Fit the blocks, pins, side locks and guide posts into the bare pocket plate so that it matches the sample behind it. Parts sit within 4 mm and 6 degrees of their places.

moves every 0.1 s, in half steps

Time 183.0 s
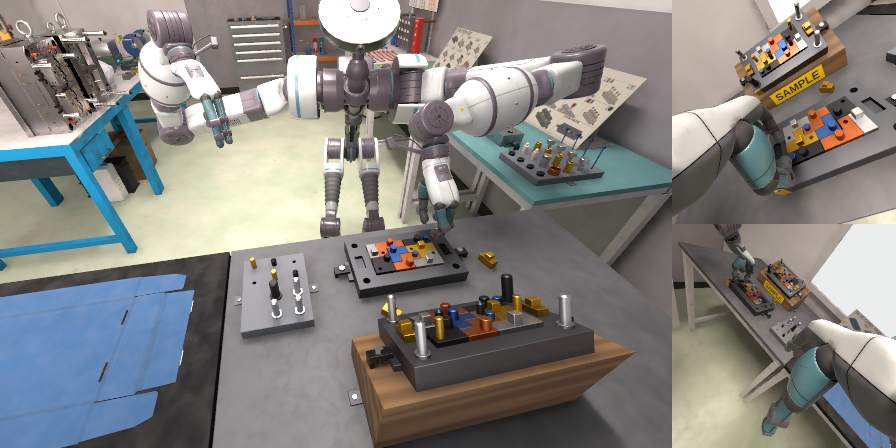C540 R418582450500600500555500417119t521486652i530630654m506630655e349609527 L557623393500600496473503596020t524469640i524412645m508446592e656553466

Lt500538518i497459514
Lt500539508i499466504
Lt497525500i500484499
Li500494498
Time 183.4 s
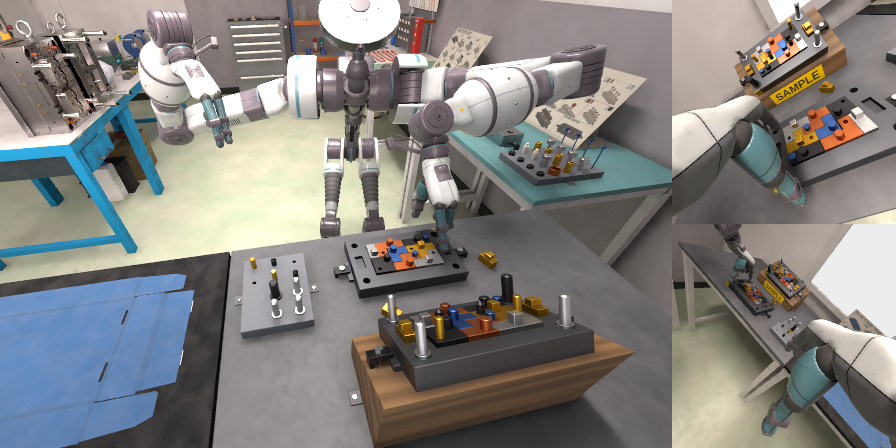C540 R418582450500600500555500417119t521486652i530630654m506630655e349609527 L557623393500600496473503596082t523512653i522373654m508446592e656553466

Lt498504499
hold
hold
R481500500 L493494498t499498501i499507502
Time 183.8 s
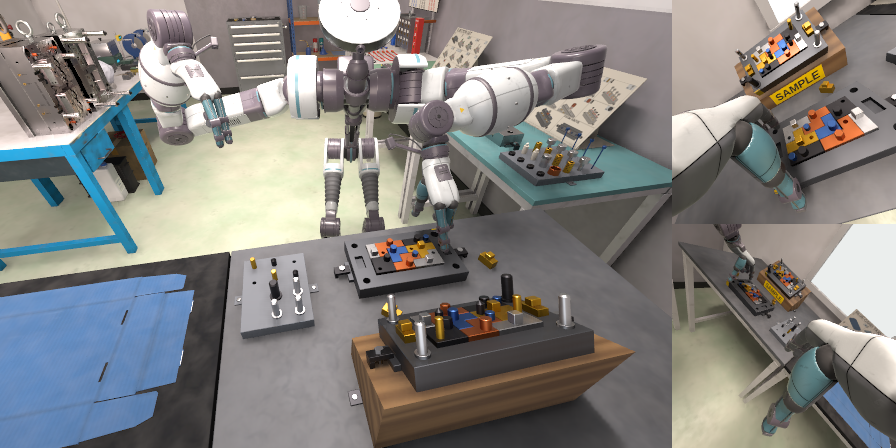C540 R418582450500600500555500417119t521486652i530630654m506630655e349609527 L557623393500600496473503596085t522514652i522371653m508446592e656553466

R460500501500502500500e502514512 L482486497t499494501i499511502
R437500500500506500500e501516523 L471480495t500491501i500513501
R420500501501508502500e499514530 L462478494t500490500i501512500
R406500502500508500500e499510536 L451480491t500490500i500510500
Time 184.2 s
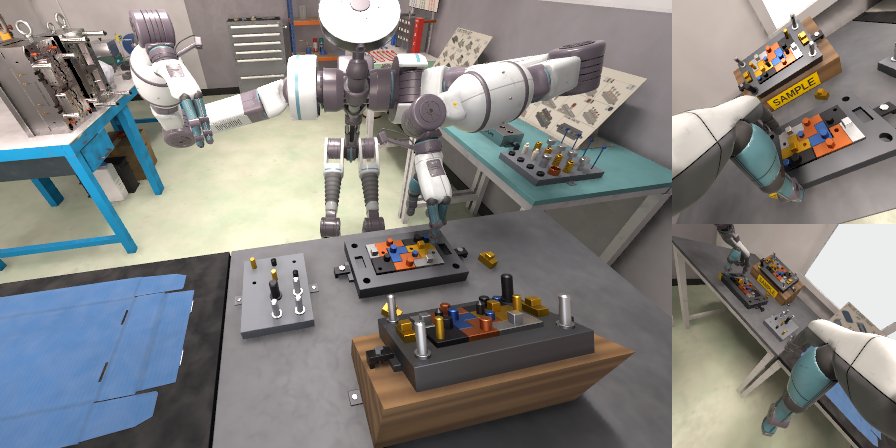C540 R404582450500600500552500415119t521486652i530630654m506630655e350613530 L551619392500600496473503596066t522503653i522387654m508446592e652550462

R399500500500508500500e498508539 L444482489t500490500i500510500
R392500500501508502500e498504537 L435486488t500490500i500510500
R392500500501508502500e498500532 L430492487t500489500i500511500
R401500501501508502500e496492533 L429498488t500489500i500511500
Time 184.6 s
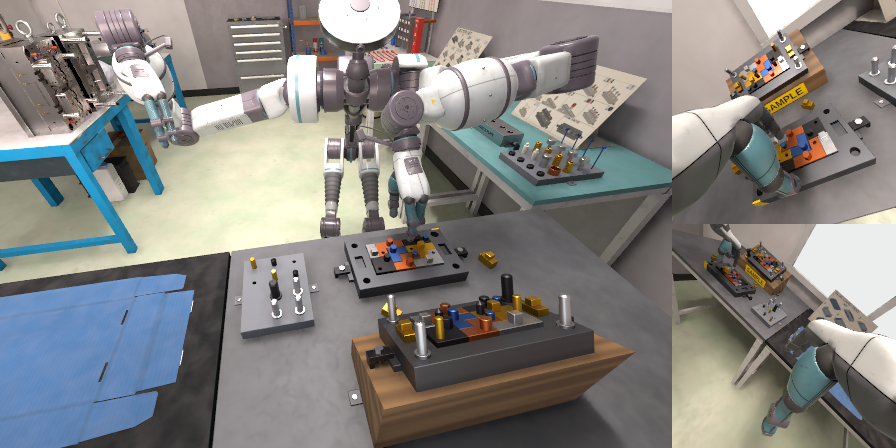C540 R382582450501600500547499412119t521486652i530630654m506630655e349615538 L537617390500600497473503596046t522490653i521401655m508446592e641546454

R414500501501508502500e497492524 L430498487t500488500i501511500
R435498501501506502500 L430500487t500489500i501511500
R455498498501504502500 L428500486500498500500t500490500i501511500
R474500498 L428502486t500490500i501511500e429488465
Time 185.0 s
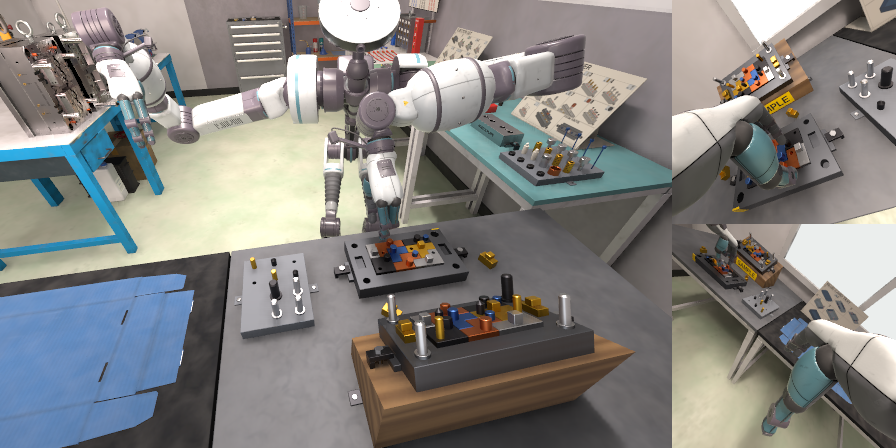C540 R369582451501600501544500410119t521486652i530630654m506630655e349615541 L522617387500600497472503596026t522477653i523414655m508446592e627545445

R485500499499502503500 L428500486t500491500i500505500
L429498488t500490500i500505500
L429500488t500498500i500501500
L429500488t500499499i501506499m500500499e430496475
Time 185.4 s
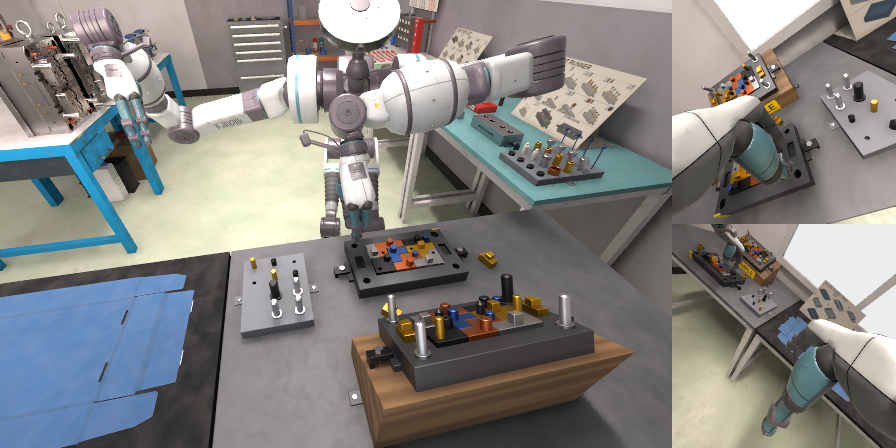C540 R368582451500600500543500410119t521486652i530630654m506630655e349615541 L507616385500600497472503596015t522468653i523419655m508446592e612544439

L428500486498500501500t499500500i500501500m500500501e429494477
L428500486t500496500e428494480
L429500488
L429500488t500496500
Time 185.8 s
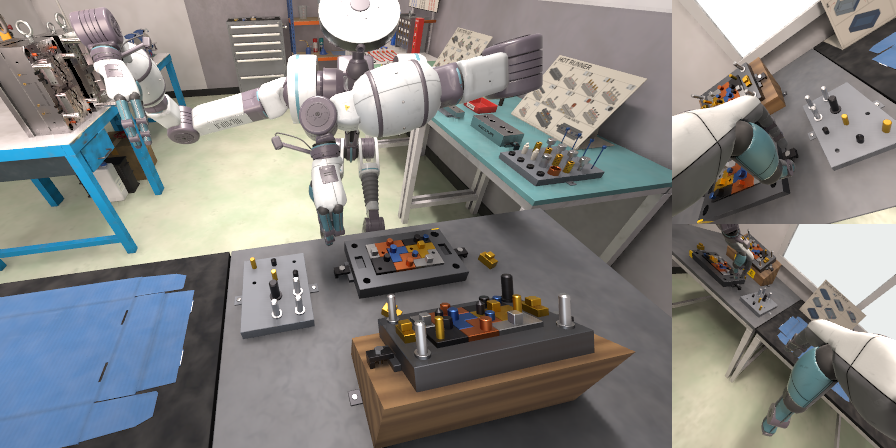C540 R368582451500600500543500410119t521486652i530630654m506630655e349615541 L492616382500600497472503596012t522465653i523420655m508446593e597543434

L429500488i500504499m500500499
L429500488t500500501i500501500m500499500e429500488
L429500488t500499500
L428498486497498499500t500496499i500503499m500500499
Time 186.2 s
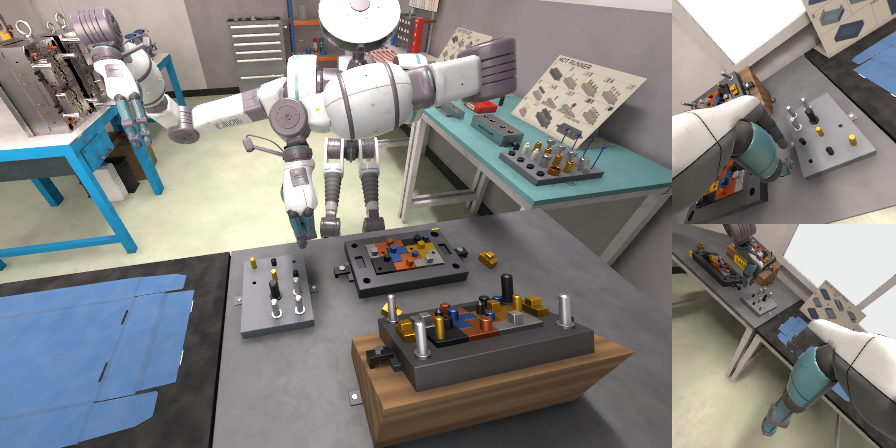C540 R368582450500600500543500410119t521486652i530630654m506630655e349615541 L478616379500600496472504596011t521464653i523422655m508445593e582543431

L429502488t500499500i500499500m500501500
L429504488m500501500e429506496
L430506487m500500501e432510498
L435510488e434510499
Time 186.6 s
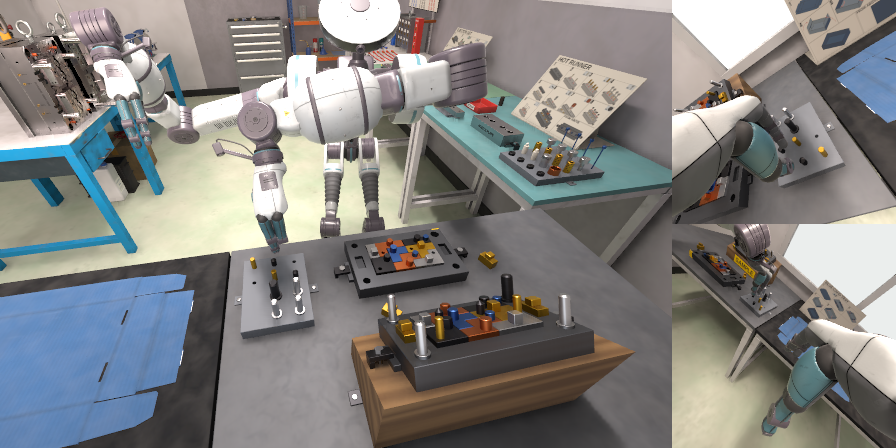C540 R368582450500600500543500410119t521486652i530630654m506630655e349615541 L462617377501600496471504596010t521463653i523421655m508446593e567546430

L439516489e440520497
L448518490e451536493
L460522492e465552489
L471518495e478544491
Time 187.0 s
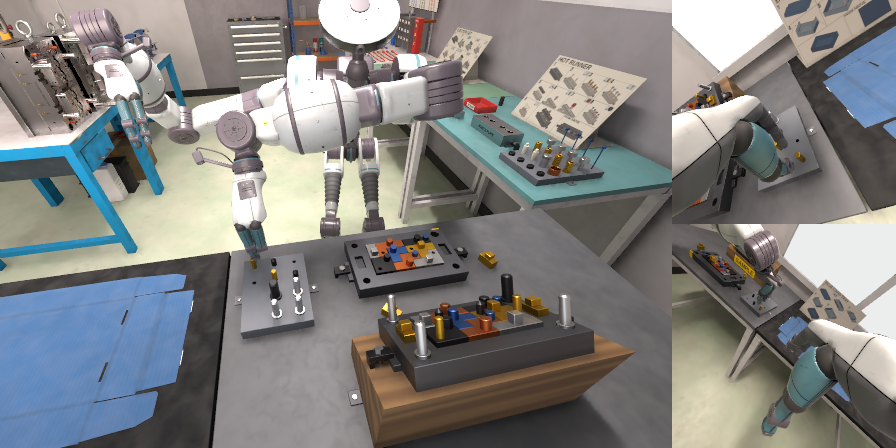C540 R368582451500600500543500410119t521486652i530630654m506630655e349615541 L452621375501600496471504596010t521464653i523421655m508446593e556553429

L482512496e483532493
L489506499e494528494
L494506500e500528494
Le501518496
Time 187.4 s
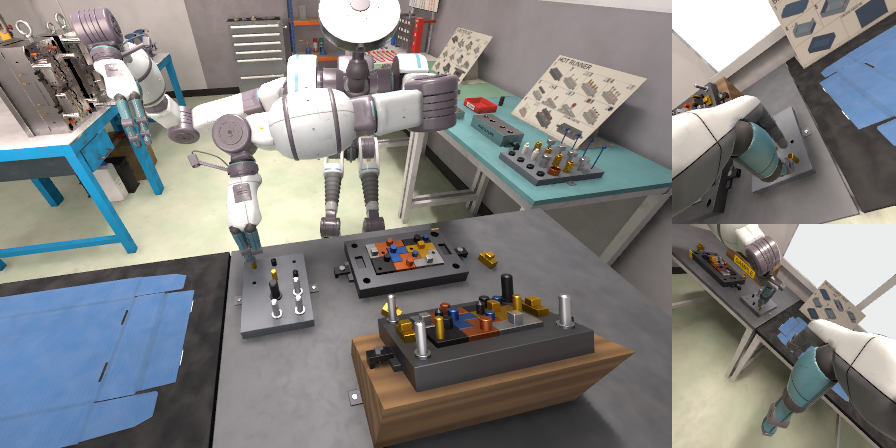C540 R368582451500600500543500410119t521486652i530630654m506630655e349615541 L449622374501600496471504596010t521464653i523421655m508446593e554559428

hold
hold
hold
hold
L500514500e501522496
